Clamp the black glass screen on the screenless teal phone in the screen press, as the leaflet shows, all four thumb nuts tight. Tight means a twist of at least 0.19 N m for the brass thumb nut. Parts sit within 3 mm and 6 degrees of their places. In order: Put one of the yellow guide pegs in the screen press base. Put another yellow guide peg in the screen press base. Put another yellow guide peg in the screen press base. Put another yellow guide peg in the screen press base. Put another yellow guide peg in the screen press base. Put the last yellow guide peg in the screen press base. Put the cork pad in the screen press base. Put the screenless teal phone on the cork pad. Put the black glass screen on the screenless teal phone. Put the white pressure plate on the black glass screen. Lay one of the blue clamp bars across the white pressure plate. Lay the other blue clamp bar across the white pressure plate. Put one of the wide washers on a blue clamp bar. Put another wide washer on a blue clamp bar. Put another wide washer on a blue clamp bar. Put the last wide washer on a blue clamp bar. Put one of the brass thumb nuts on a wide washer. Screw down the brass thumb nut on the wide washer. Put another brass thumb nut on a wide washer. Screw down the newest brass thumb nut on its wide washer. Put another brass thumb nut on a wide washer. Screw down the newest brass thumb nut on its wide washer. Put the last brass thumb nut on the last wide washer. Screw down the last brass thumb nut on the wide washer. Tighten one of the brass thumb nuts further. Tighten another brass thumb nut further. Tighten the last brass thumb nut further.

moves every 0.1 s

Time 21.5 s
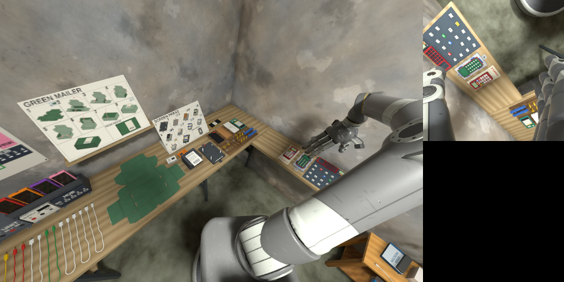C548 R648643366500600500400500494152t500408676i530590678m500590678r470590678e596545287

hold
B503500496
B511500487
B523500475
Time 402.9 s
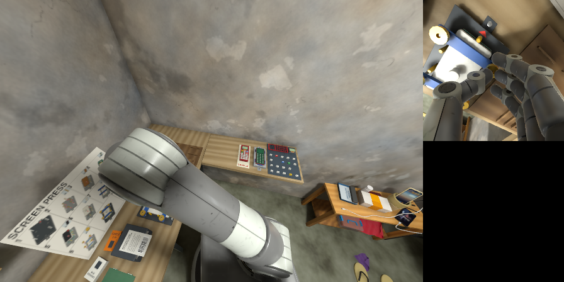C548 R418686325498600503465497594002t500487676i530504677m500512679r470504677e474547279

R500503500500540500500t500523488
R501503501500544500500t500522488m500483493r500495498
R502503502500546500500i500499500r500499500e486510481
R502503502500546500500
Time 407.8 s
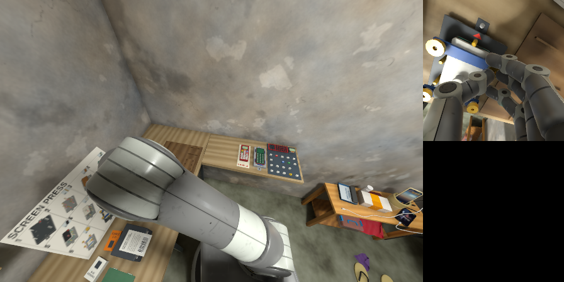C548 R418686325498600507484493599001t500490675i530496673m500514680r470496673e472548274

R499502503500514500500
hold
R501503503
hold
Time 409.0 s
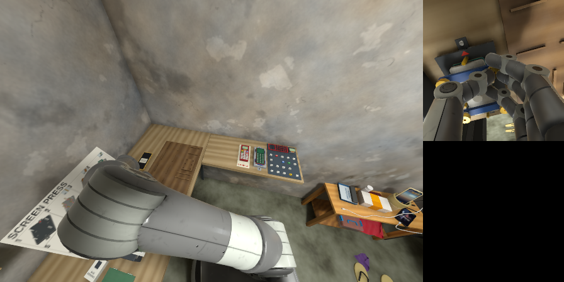C548 R417686325503600507550493586001t500491674i530496673m500515680r470496673e467552266

hold
hold
R502502503t500519489i500501500
R502501503t500513493i500505502m500486494r500505501
Rt500500498i500514504m500495497r500514504
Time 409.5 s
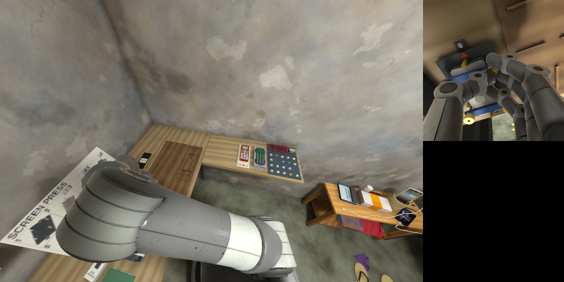C548 R418686325504600506556493582001t500490674i530499673m500515680r470498673e467553265

R502500503t500492501i500519505m500501498r500519505
R502499502t500490502m500502499r500516504
R501497501t500491502m500504499
R500491499500499499500t500495501m500502500
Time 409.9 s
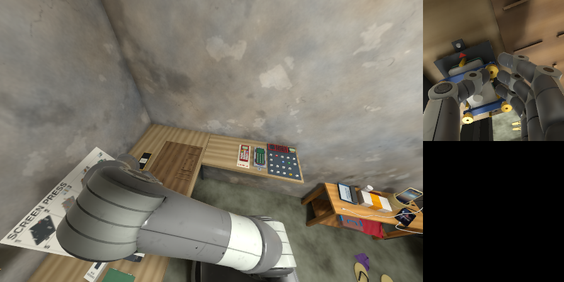C548 R418685325504600506557493582011t500481676i530516678m500516678r470516678e467552265

R501485497500494499500t500499500
R505485492500479500500
R509488488500462500500
R512492485500453500500
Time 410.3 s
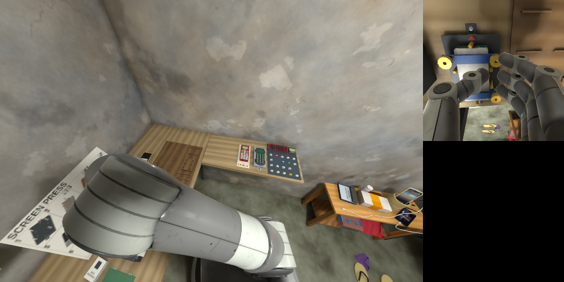C548 R421679321501600508518492598012t500481676i530516678m500517678r470517678e473546266

R511495483500450500500
R511497483500449500500
R511497484500449500500e522485510
R512498484500449500500
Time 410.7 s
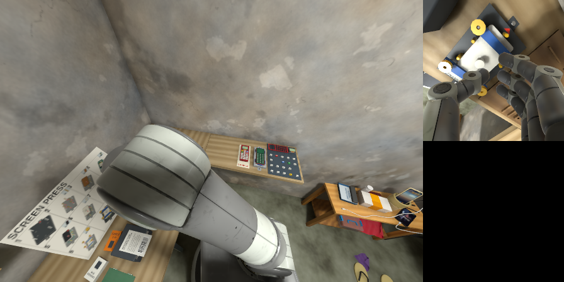C548 R425677315496600507451492587012t500481676i530516678m500517678r470517678e485538270

R512500483500449500500
R511501484500450500500
R511501484500449499500
R511502484500449499500
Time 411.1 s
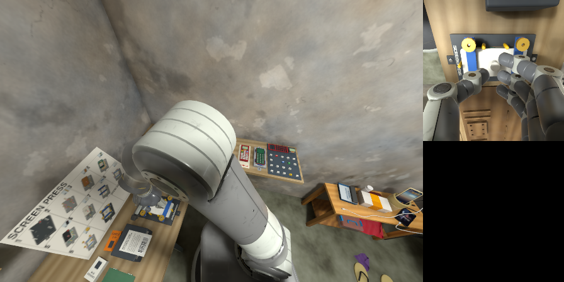C548 R431678306492600502402492516012t500481676i530516678m500517678r470517678e493534277

R511503484499449500500
R511504484499449500500
R510505484500449500500e506500511
R510508484500451499500
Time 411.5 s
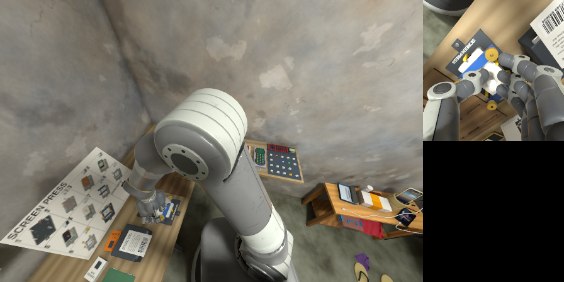C548 R435680299493600496420492441012t500481676i530516678m500517678r470517678e497533283

R509510486500455499500
R507511491499467500500
R504511494499481500500
R502509497500492500500
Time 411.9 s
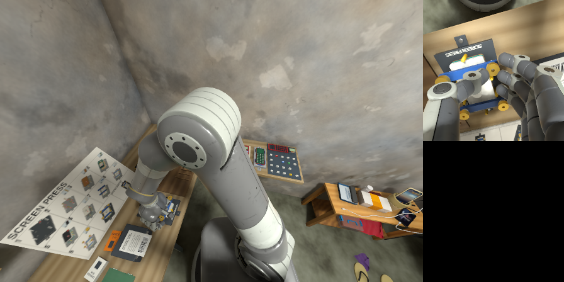C548 R438684295496600493451492413012t500481676i530516678m500517678r470517678e496534287

R500506499t500504500i500496500m500496500r500496500
R500504500500501500500t500505500r500495500
R500502500500502500500i500496500m500495500r500495500
R500501500500502500500t500505500i500495500m500499500r500495500
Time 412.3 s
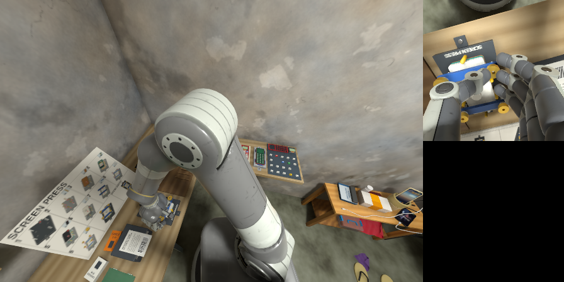C548 R438686295496600493451492413007t500484676i530512678m500514679r470512678e495535288

R500502499500503500500t500505500r500495500
R500502499500504500500t500506500i500495500r500495500
R500502499500506500500t500506500
R500502499499514500500t500505498i500499499m500496499r500498499
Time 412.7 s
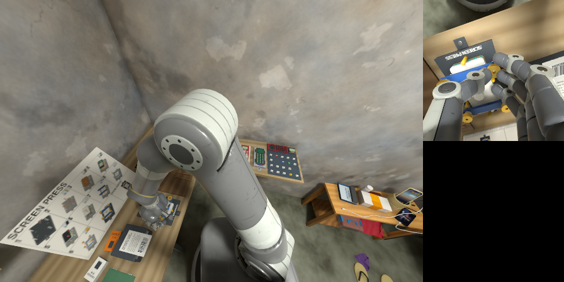C548 R438686295496600494446493416007t500486677i530508678m500515679r470507678e495535287

R500503498499524500500t500514493i500495497m500491497r500494497
R500503498499538500500t500522488i500491495m500487494r500490495
R500502498500549500500t500522488i500490496m500486494r500490495
R499502498500553500500m500486494e492498474
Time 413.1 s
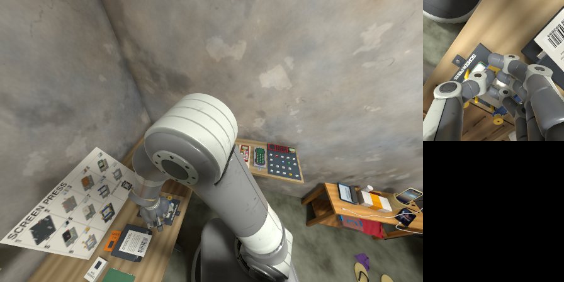C548 R438686295493600497411492456001t500490674i530500674m500515678r470499674e494534282

R498502498500554500500i500497499
R498502498500554500500
R498502499500555501500
R497502500500555501500
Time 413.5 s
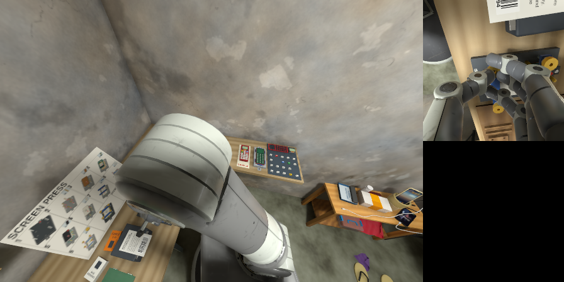C548 R439686295493600504411492546001t500491674i530497673m500515678r470496672e491534270

R497502500500554500500
R497502501500554500500
R497502502500554500500e486508471
R497501502500554501500
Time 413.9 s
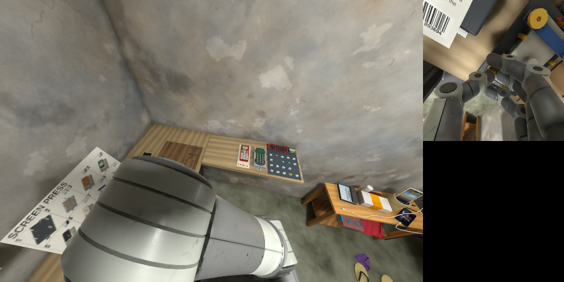C548 R438686295498600507473493596001t500490674i530497673m500515678r470496672e487536258

R498501503500553501500
R498501503500543500500e490508485
R499501503501531500500e494504496
R500501503501517501500
